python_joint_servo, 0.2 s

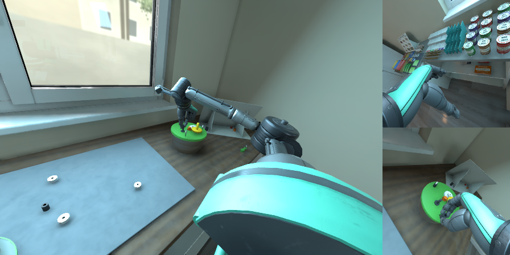R joints 81 91 -60 99 52 -97 81, 449 -605 188, -1 -5 -100, 19 -98 5, 5, tips 15 36 124, 24 56 125, 6 55 125, -10 43 56, -22 42 51. L joints 13 54 38 135 49 -115 37, 389 428 212, 0 0 -100, -86 -51 0, 96, tips 15 12 123, 21 -106 124, 4 -106 125, -13 -107 122, -28 -104 102. Torso joints 182. Base. Head -59 20. Camera 140 -80 477, 40 -81 -44, -84 -51 17
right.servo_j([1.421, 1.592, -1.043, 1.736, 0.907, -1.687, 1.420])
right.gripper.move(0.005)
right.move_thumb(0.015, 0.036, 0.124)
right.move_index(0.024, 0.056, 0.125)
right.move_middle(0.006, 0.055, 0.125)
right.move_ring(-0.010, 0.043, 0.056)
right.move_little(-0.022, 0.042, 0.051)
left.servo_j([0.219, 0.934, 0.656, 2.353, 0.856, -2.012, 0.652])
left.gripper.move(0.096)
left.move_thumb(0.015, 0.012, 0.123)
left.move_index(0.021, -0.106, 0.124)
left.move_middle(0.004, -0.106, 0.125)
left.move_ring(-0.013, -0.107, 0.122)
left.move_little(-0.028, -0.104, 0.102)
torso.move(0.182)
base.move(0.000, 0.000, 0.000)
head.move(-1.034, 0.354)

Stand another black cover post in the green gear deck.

right.servo_j([1.410, 1.619, -1.043, 1.695, 0.908, -1.640, 1.390])
right.gripper.move(0.000)
right.move_thumb(0.016, 0.049, 0.120)
right.move_index(0.022, 0.048, 0.123)
right.move_middle(0.006, 0.050, 0.123)
right.move_little(-0.021, 0.041, 0.051)
head.move(-1.032, 0.355)
